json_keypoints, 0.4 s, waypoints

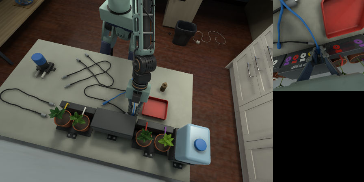R 591 329 58, 39 6 -92, -15 99 0, 12. Base. Camera 789 371 703, -45 -10 -89, -37 93 8
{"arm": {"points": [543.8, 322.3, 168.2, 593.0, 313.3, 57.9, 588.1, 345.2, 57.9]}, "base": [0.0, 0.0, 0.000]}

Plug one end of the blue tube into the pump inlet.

{"arm": {"points": [543.9, 322.6, 168.5, 593.1, 306.5, 58.0, 586.8, 350.6, 57.8]}, "base": [-0.5, -0.1, 0.001]}
